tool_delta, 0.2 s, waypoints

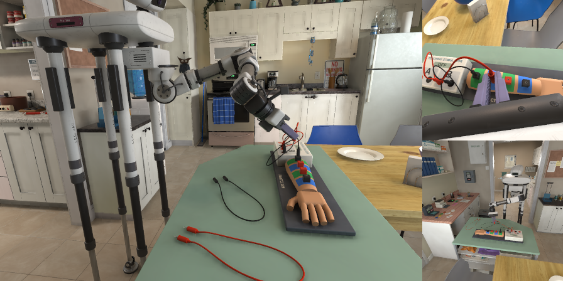R 260 208 771, 74 66 12, 18 -1 -98, 10. Base. Camera 392, -1 27 96, 100 3 0

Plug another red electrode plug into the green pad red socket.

R483528532494520504490
